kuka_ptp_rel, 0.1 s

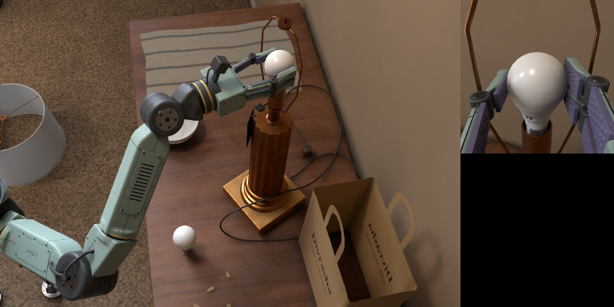R joints 47 107 -49 85 -116 50 32, 899 37 559, 95 32 0, 32 -95 0, 55. Torso joints 530. Camera 695 -623 1338, 9 52 -85, 99 -16 0

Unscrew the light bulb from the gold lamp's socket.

PTP_REL {A1 -2.17, A2 -2.43, A3 3.50, A4 -3.98, A5 8.55, A6 1.48, A7 -11.75}
GRIP(51.8)
SET_torso({t1 1.0})
